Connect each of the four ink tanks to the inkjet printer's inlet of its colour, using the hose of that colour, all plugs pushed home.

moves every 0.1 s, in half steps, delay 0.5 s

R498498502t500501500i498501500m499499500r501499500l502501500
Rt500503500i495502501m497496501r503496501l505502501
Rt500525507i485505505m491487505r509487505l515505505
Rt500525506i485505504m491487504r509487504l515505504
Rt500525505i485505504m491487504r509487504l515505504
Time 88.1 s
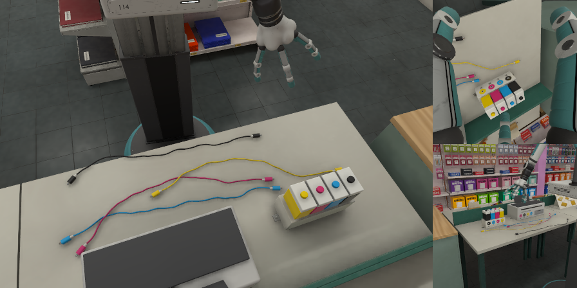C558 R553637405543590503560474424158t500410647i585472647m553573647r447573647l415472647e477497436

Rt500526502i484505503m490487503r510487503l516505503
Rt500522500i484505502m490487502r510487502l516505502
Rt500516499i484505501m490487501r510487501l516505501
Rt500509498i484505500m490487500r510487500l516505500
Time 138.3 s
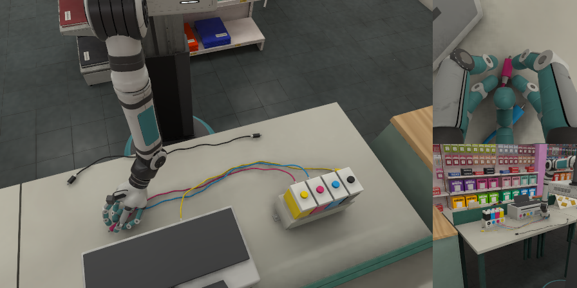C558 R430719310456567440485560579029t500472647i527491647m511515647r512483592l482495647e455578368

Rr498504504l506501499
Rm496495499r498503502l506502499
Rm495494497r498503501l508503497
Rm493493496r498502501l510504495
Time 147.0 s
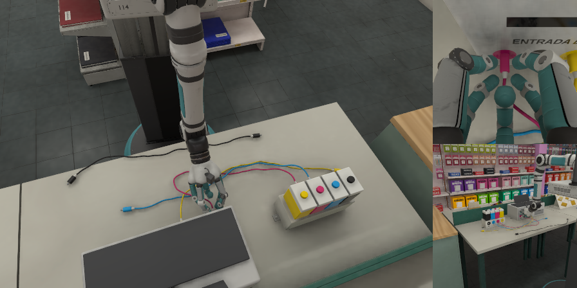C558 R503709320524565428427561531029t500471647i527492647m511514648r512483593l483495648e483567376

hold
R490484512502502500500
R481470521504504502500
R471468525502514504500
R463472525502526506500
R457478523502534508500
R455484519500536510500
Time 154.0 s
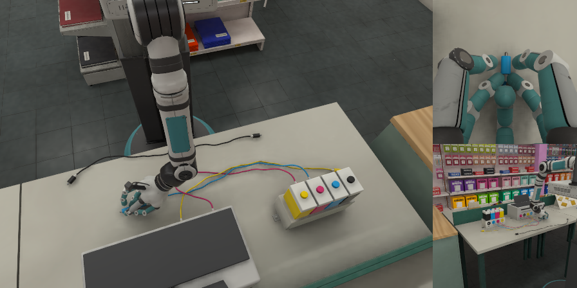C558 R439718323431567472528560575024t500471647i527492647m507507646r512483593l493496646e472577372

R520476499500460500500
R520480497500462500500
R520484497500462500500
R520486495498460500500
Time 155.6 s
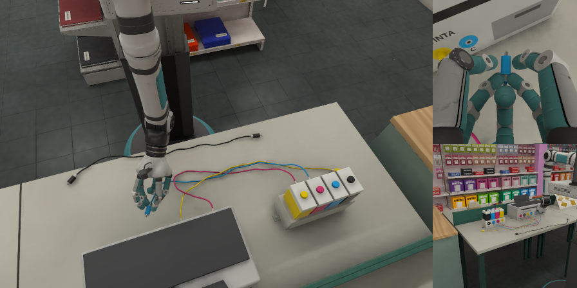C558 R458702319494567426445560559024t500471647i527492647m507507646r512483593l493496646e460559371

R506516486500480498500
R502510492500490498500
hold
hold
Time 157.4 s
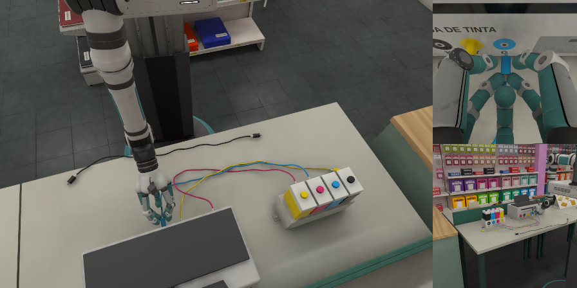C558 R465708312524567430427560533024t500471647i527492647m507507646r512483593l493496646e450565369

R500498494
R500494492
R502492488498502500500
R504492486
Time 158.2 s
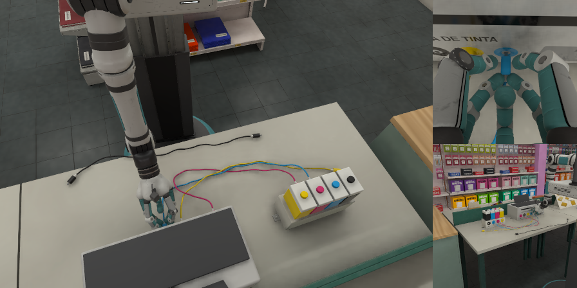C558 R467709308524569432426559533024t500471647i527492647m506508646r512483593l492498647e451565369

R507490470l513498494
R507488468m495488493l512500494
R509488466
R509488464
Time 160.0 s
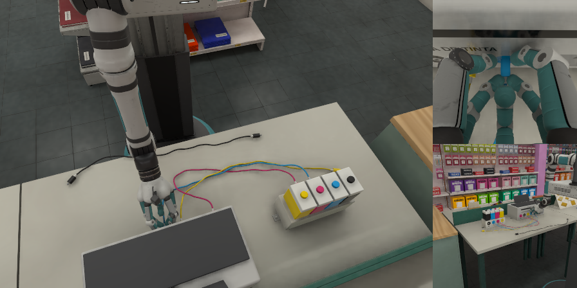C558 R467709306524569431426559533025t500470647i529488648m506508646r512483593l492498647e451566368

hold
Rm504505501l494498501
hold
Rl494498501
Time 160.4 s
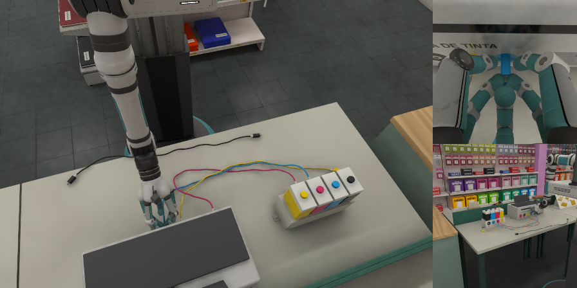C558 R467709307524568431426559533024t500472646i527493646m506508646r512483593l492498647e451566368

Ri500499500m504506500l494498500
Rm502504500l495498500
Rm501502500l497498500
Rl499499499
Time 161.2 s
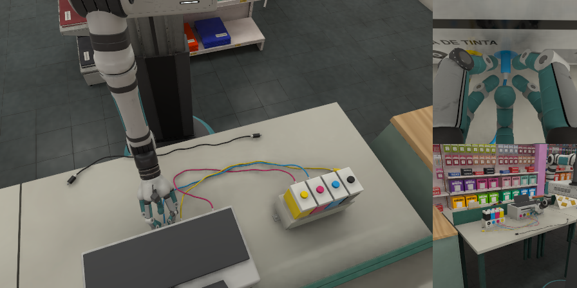C558 R467709308524568431426559533030t500472646i527491646m511515647r512483593l483495647e451566368

R458468549500508500500
R442472562500512498500
R428478572500516500500
R422484573500518500500
R420488573498520500500
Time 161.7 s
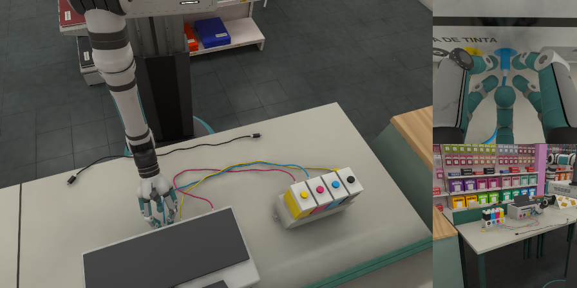C558 R464706312523568431427559534029t500472646i527491646m511515647r512483593l483495646e449563369

R418492571498520500500
R416496571500520500500
R416500571500520500500
R416502569500520500500
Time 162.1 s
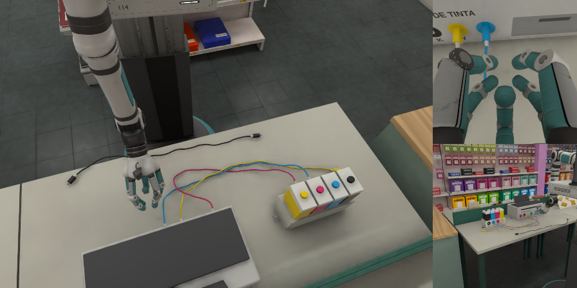C558 R450702325516569429431559541029t500472646i527491646m511515647r512483593l483495646e440557370

R416502569500520500500
R416504567500520500500
R416506567500522500500
R414508565498522502500
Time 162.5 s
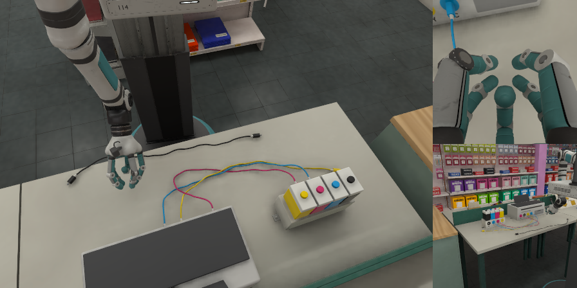C558 R432701340505568427438559551029t500472646i527491646m511515647r512483593l483495646e425558372

R414510565500524502500
R414512559500524500500
R420516551500524500500
R441516536500522502500
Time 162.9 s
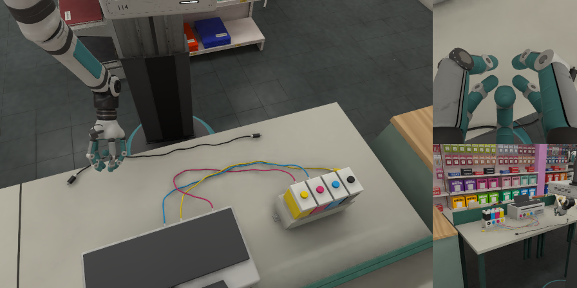C558 R414702354494568427446560560029t500472646i527491646m511515647r512483593l483495646e406561379

R461514519500518502500
R482510505500510500500
hold
hold
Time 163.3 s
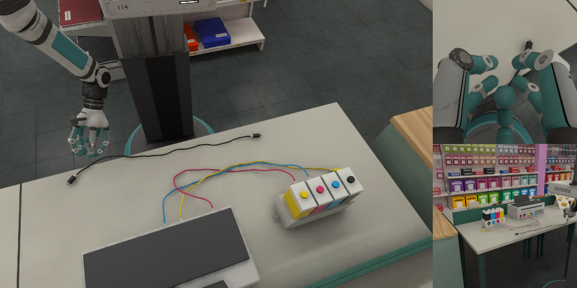C558 R393706368480568429459560569029t500472646i527491646m511515647r512483593l483495646e388565391

hold
hold
hold
R504498500
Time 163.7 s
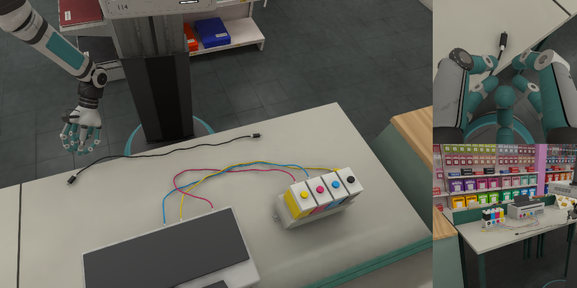C558 R389707369476568430463560571029t500472646i527491646m511515647r512483593l483495646e385567393

hold
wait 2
R496506488500498500500
R491514470500496500500
R486524449500494500500
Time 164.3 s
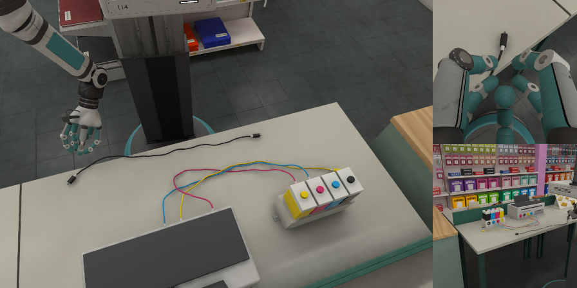C558 R390707369476568430463560571029t500472646i527491646m511515647r512483593l483495646e386567392

R482534437500492500500
R482538441500494500500
R486536453500496502500
R491530474
R496524486500498500500
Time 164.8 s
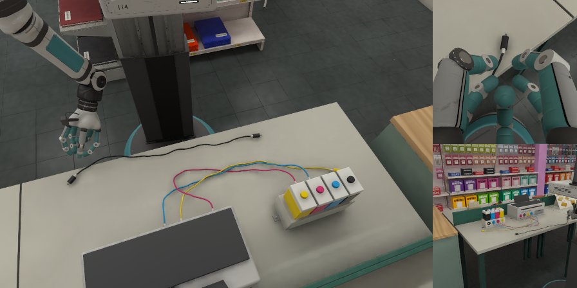C558 R389710364477568430461560570029t500472646i527491646m511515647r512483593l483495646e387569390

R500512496
R500502500m499500500l499500501
Rm498502501l497500502
Rm498504502l495501503
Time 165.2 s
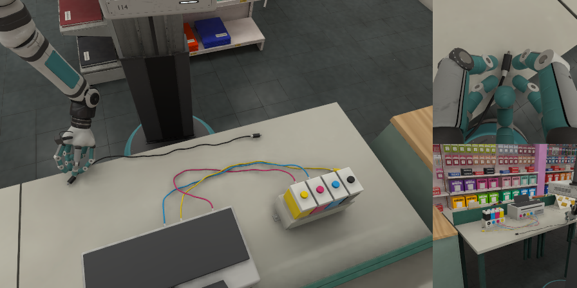C558 R385718352480567429458559569029t500472646i527491646m511515647r512483593l483495646e390575387

Rm493497500l506504500
Rm492498500l505505500
Rm491498499l505506499
Rm492498499l505506499
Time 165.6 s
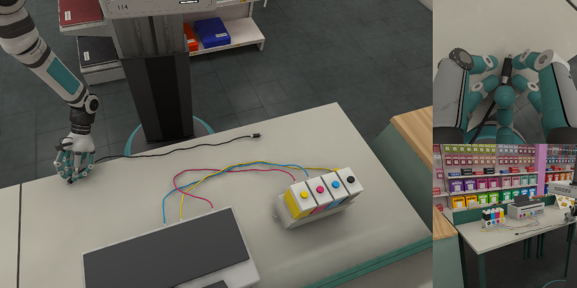C558 R385720351480567429458560568028t500472646i527491646m511513647r512483593l484494646e390577387

Rm492497499l505506499
Rm493497499l505505499
hold
Rm499497498l504501498
Rm499496497l505501497
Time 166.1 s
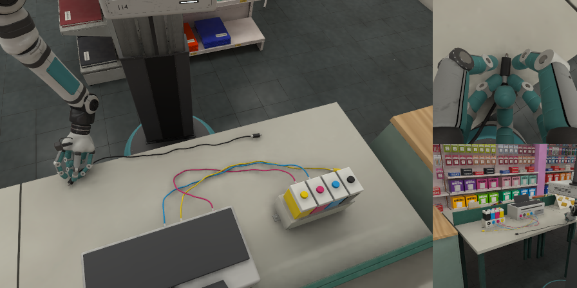C558 R385720351480567429458560568024t500472646i527491646m505509647r512483593l490497647e390577387

Rl506502496
Rm496496496l506504495
Rm493496496l506506495
Rm491496495l506508495
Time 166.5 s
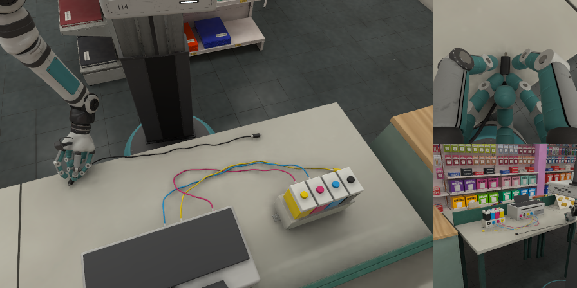C558 R385720351480567429458560568023t500472646i527491646m505507648r512483593l491497648e390577387

Rm490492492l510508492
Rm490490491l513506491
Rm491490492
Rl512506492
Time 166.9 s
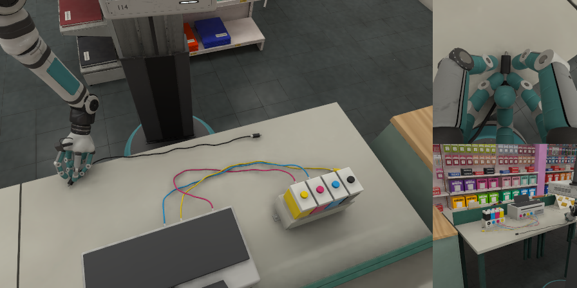C558 R385720351480568429458559568023t500472646i527491646m507507647r512483593l492496646e390577387

hold
Rl511507492
hold
hold
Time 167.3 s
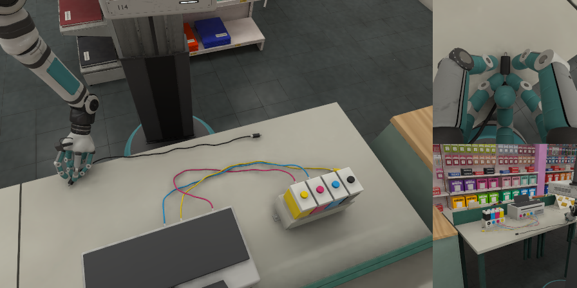C558 R385720351480568429458559568023t500472646i527491646m506506646r512483593l492496646e390577387

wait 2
R508488486498496502500
R519478469496492502500
R540466451496488502500
R560458442496484504500
R578458445498482502500
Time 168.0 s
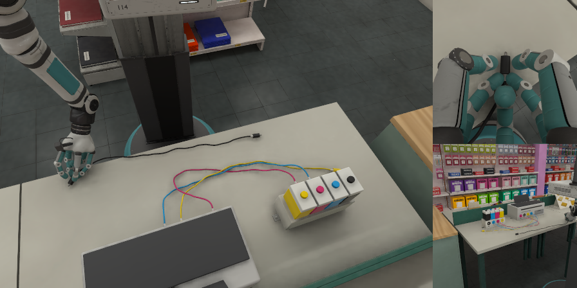C558 R385720351480568429458559568023t500472646i527491646m506506646r512483593l493496646e390577387

R590462451500480500500
R597466459502480500500
R601470467502482500500
R605474473502482500500
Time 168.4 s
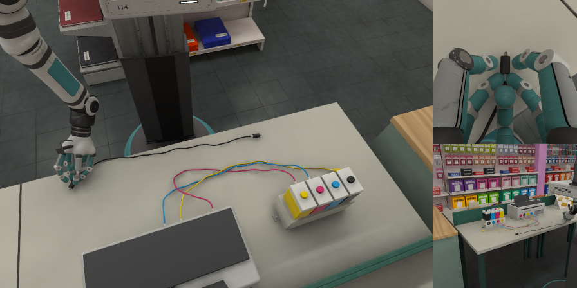C558 R393714342485565426451560563023t500472646i527491646m506506646r512483593l493496646e398571382

R607478478502482500500
R607482484504482498500
R607484486502482498500
R608488488502482500500
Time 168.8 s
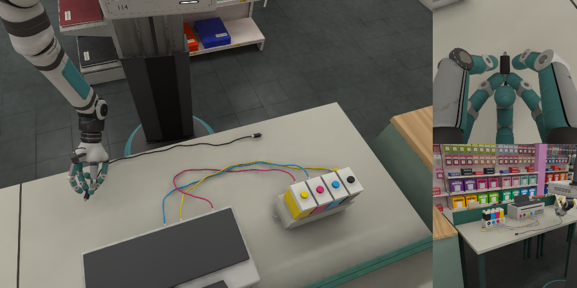C558 R410708333494566425443559557023t500472646i527491646m506506646r512483593l493496646e414564375

R610490490502482500500
R608492490500482498500
R608496492500482498500
R608500492500484498500
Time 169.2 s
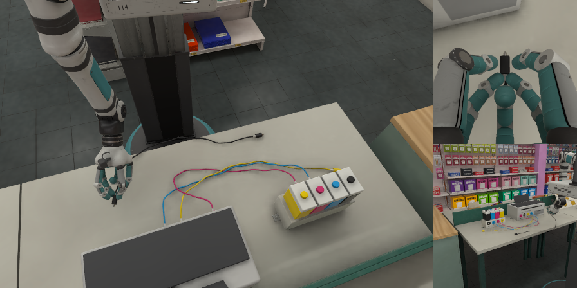C558 R434704328504568427437558551023t500472646i527491646m506506646r512483593l493496646e433559371

R608504492500484500500
R604510491498486498500
R594516489498490498500
R570522486498494498500
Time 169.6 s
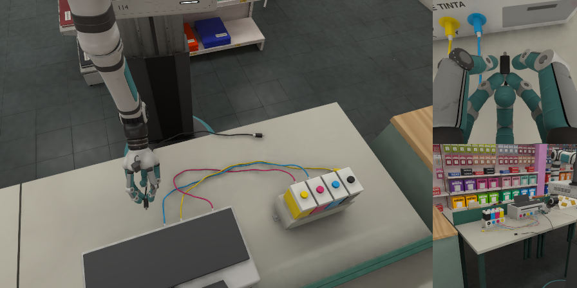C558 R461702325515569429430558541023t500472646i527491646m506506646r512483593l493496646e451557370

R543522485
R518514493
hold
hold
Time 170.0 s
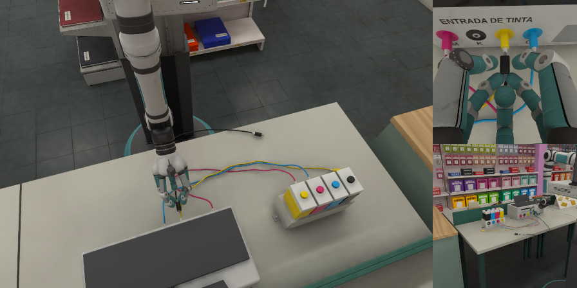C558 R484705323522568430427559534023t500472646i527491646m506506646r512483593l493496646e468560372

hold
hold
hold
R494498500
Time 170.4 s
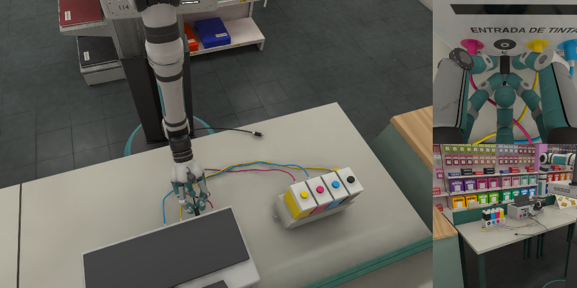C558 R490708321523568430427559533023t500472646i527491646m506506646r512483593l493496646e473564373

hold
hold
hold
R500500496504500500500
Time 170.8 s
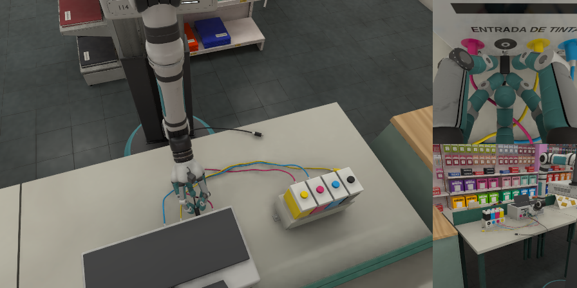C558 R490708321523567430427559533023t500472646i527491646m506506646r512483593l493496646e473564373

R502502488508500502500
R502502486506500502500
R502504490
R502504492
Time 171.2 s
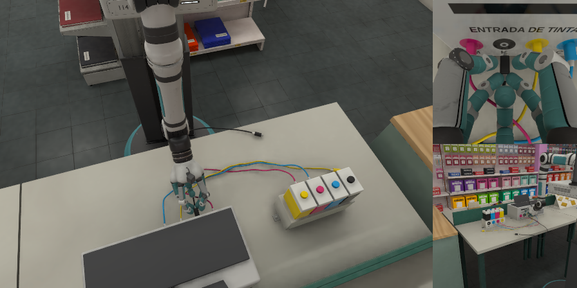C558 R489708321523567430427559533023t500472646i527491646m506506646r512483593l493496646e472564373

R500502494
R500498494
R500492492
R502490490
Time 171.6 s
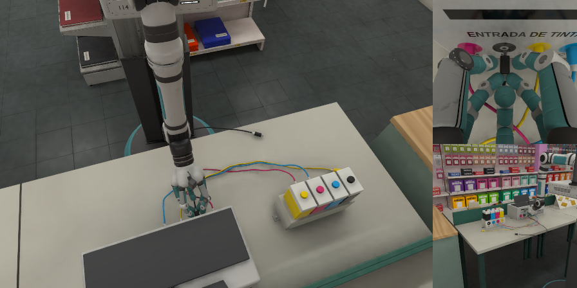C558 R490709318522570433426557535023t500472646i527491646m506506646r512483593l493496646e472564373

R504492486
R505492482
R507490478
R507490474m493487492l514503492
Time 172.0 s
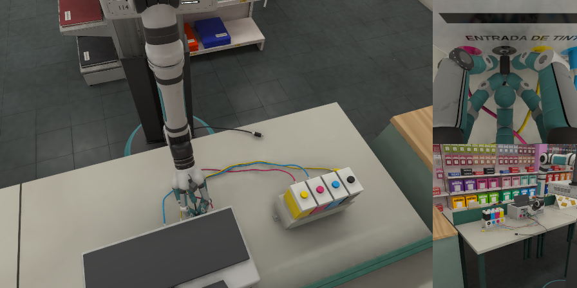C558 R491709317522571433426557536023t500472646i527491646m506507646r512483593l492497646e472564373

R509490470m494486491l515501491
R509490466m494487492l514502492
R509490468m493487492
R509490470
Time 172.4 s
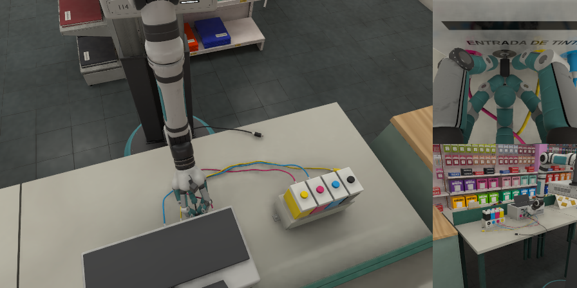C558 R491708316522571433426556536024t500472646i527491646m504510647r512483593l490500646e472563373

R509488468
R509490468i500499501
Ri501497502
Rt500498502i502496503
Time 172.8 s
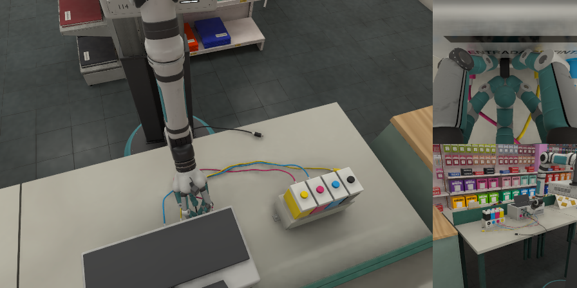C558 R492708314522572434426556536025t500472646i527491646m503511647r512483593l488502646e472563373

Rt500497502i504494503
R507492472t500496502i506492503
R502500488t500495502i507491503
R496508504
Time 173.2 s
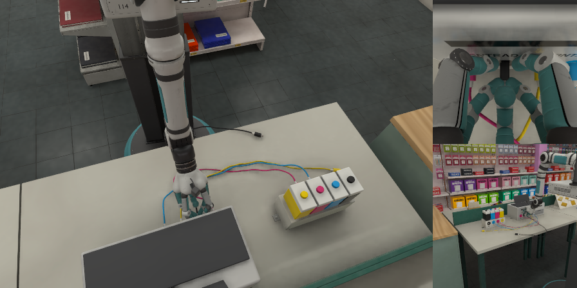C558 R492707313522572434426556537024t500474646i525493647m501513647r512483593l487503646e472562373

R494510510t500499500i502500499
R494508512i501503498m492490493l513505492
R496504510i499505497l510507493
R496500510m490494494
Ri499500501
Ri499499501m490495494l509508494
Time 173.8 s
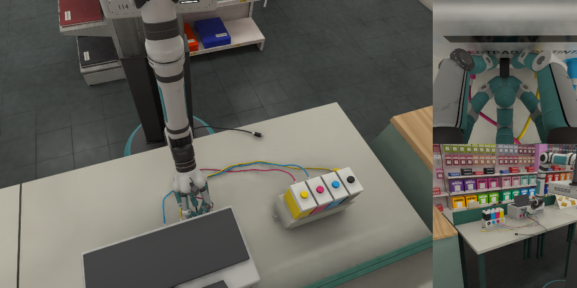C558 R491708314522571433426557536024t500470648i528488648m504508646r512483593l490498646e472564373

hold
hold
Rm504505501l494498501
hold
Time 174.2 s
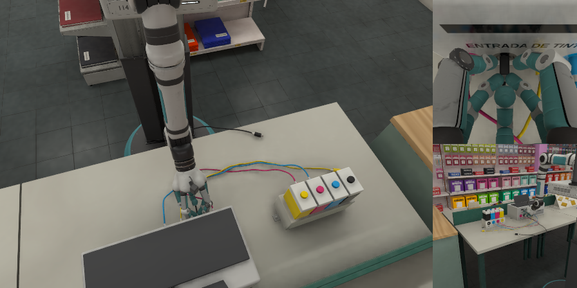C558 R491709315522570432426557535023t500471647i528492645m506506646r512483593l492497646e472564372

Rm504506501l494498501
Rm503506500l494498500
Rm503506500l495499500
Rm501503500l497499500
Rl499500500
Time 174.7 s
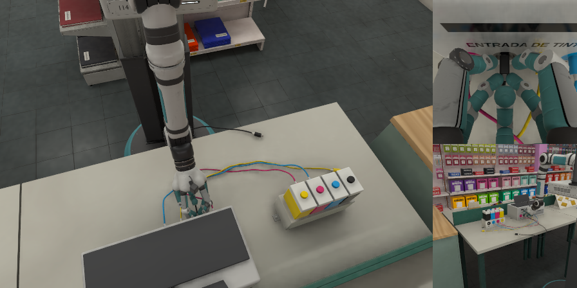C558 R491709316522570433426557535025t500471647i527491647m508509646r512483593l489496646e472564373

hold
hold
R499484516
R503468532500498500500
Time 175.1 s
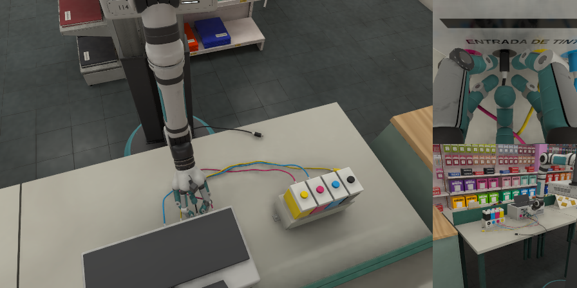C558 R491709316522570433426557535030t500471647i527491647m511515647r512483593l483494647e472564373

R520458551500494500500
R542456563500488500500
R564460570498484498500
R576470569498480498500
R582480565498480498500
R586484559498478498500
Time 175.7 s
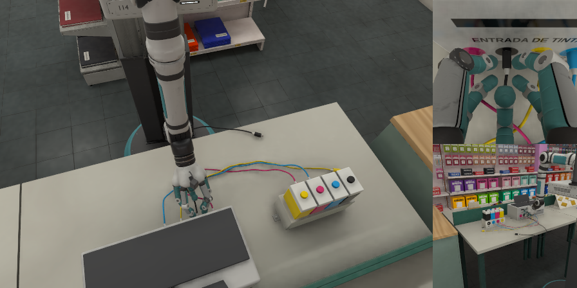C558 R492705320523570433426557535029t500471647i527491647m511515647r512483593l483494647e474558374

R588488559498478498500
R590490557498478498500
R592494553498478498500
R594498551498480498500
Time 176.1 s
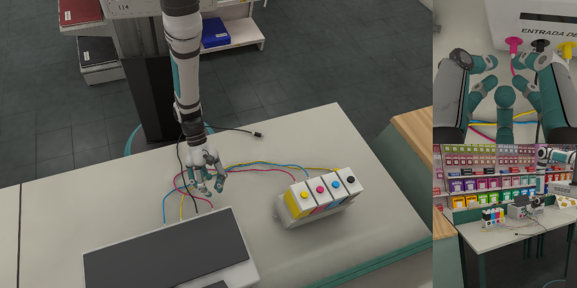C558 R507698335531570435422558524029t500471647i527491647m511515647r512483593l483494647e486552381

R594500549498480498500
R594502547498478498500
R595504545498478496500
R597506545498478496500
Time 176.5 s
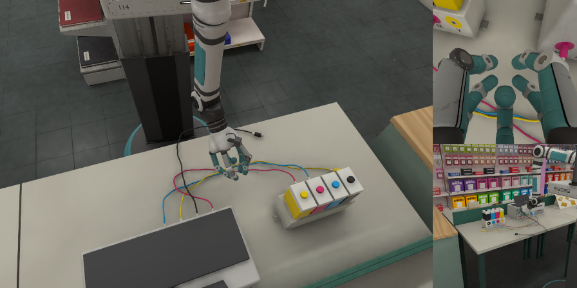C558 R527696347542568440420559511029t500471647i527491647m511515647r512483593l483494647e499551390

R597508543498476498500
R597510539498476498500
R597514537498476496500
R599516533500476496500
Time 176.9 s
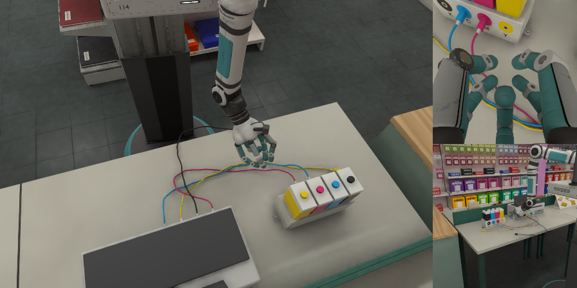C558 R548696357551567446420560498029t500471647i527491647m511515647r512483593l483494647e509553399

R595522525500476496500
R587528517498476496500
R564528504498480498500
R540524495500484498500
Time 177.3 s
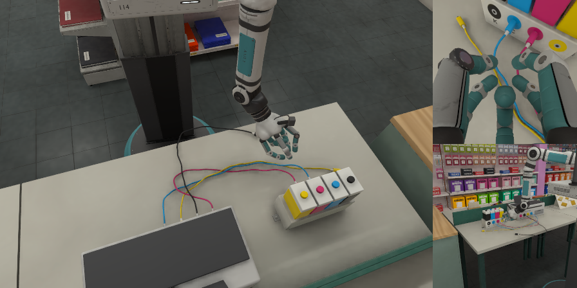C558 R570699366561565455422561483029t500471647i527491647m511515647r512483593l483494647e517559406

R518512495
R502504498
hold
hold
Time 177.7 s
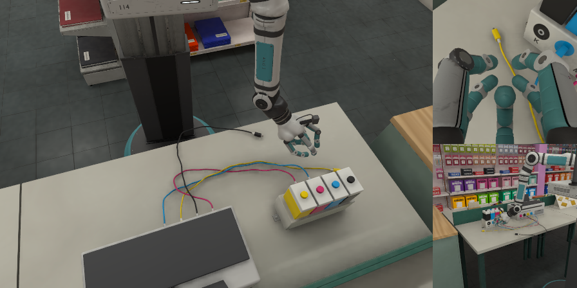C558 R590705371569563465428562470029t500471647i527491647m511515647r512483593l483494647e521569409

R512504492
R529512483
R547524474500502500500
R559530468
